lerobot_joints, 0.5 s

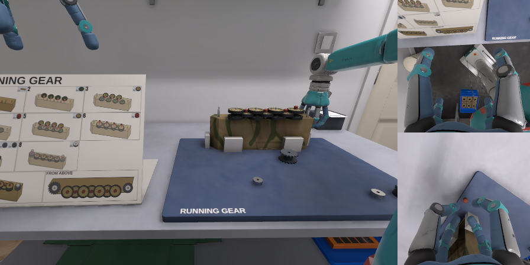R joints 15 86 -23 46 -85 80 17, 299 -790 879, 3 0 -100, -56 83 -1, 25, tips 0 -19 123, 29 0 123, 0 19 123, -19 0 123. L joints 110 19 -70 75 -73 97 -10, 416 -52 1112, 0 0 -100, 0 -100 0, 126, tips 0 73 123, 73 0 123, 0 -73 123, -73 0 123. Torso joints 445. Base. Head -43 21. Camera 145 -64 1077, 68 -64 -36, -68 -73 0
{"right_j1.pos": 15.5, "right_j2.pos": 85.6, "right_j3.pos": -22.6, "right_j4.pos": 45.7, "right_j5.pos": -85.2, "right_j6.pos": 79.7, "right_j7.pos": 17.1, "right_grip.pos": 19, "right_thumb_x.pos": 0.0, "right_thumb_y.pos": -19.0, "right_thumb_z.pos": 123.3, "right_index_x.pos": 28.7, "right_index_y.pos": 0.0, "right_index_z.pos": 123.4, "right_middle_x.pos": 0.0, "right_middle_y.pos": 18.9, "right_middle_z.pos": 123.0, "right_ring_x.pos": -18.9, "right_ring_y.pos": 0.0, "right_ring_z.pos": 122.7, "left_j1.pos": 109.6, "left_j2.pos": 19.1, "left_j3.pos": -70.5, "left_j4.pos": 74.8, "left_j5.pos": -73.1, "left_j6.pos": 96.5, "left_j7.pos": -9.9, "left_grip.pos": 100, "left_thumb_x.pos": 0.0, "left_thumb_y.pos": 72.7, "left_thumb_z.pos": 123.1, "left_index_x.pos": 72.8, "left_index_y.pos": 0.0, "left_index_z.pos": 123.1, "left_middle_x.pos": 0.0, "left_middle_y.pos": -72.8, "left_middle_z.pos": 123.1, "left_ring_x.pos": -72.8, "left_ring_y.pos": 0.0, "left_ring_z.pos": 123.1, "t1.pos": 444.7, "forward.pos": 0.0, "left.pos": 0.0, "turn_left.pos": 0.0, "pan.pos": -42.9, "tilt.pos": 21.0}

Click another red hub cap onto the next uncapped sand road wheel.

{"right_j1.pos": 18.6, "right_j2.pos": 81.3, "right_j3.pos": -25.5, "right_j4.pos": 41.1, "right_j5.pos": -88.4, "right_j6.pos": 78.4, "right_j7.pos": 11.7, "right_grip.pos": 20, "right_thumb_x.pos": 0.0, "right_thumb_y.pos": -19.6, "right_thumb_z.pos": 123.1, "right_index_x.pos": 18.8, "right_index_y.pos": 0.0, "right_index_z.pos": 123.5, "right_middle_x.pos": 0.0, "right_middle_y.pos": 19.8, "right_middle_z.pos": 123.0, "right_ring_x.pos": -18.7, "right_ring_y.pos": 0.0, "right_ring_z.pos": 123.7, "left_j1.pos": 109.6, "left_j2.pos": 19.1, "left_j3.pos": -70.5, "left_j4.pos": 74.8, "left_j5.pos": -73.1, "left_j6.pos": 96.5, "left_j7.pos": -9.8, "left_grip.pos": 100, "left_thumb_x.pos": 0.0, "left_thumb_y.pos": 72.7, "left_thumb_z.pos": 123.1, "left_index_x.pos": 72.8, "left_index_y.pos": 0.0, "left_index_z.pos": 123.1, "left_middle_x.pos": 0.0, "left_middle_y.pos": -72.8, "left_middle_z.pos": 123.1, "left_ring_x.pos": -72.8, "left_ring_y.pos": 0.0, "left_ring_z.pos": 123.1, "t1.pos": 444.8, "forward.pos": -0.1, "left.pos": -0.1, "turn_left.pos": 0.0, "pan.pos": -42.9, "tilt.pos": 21.0}
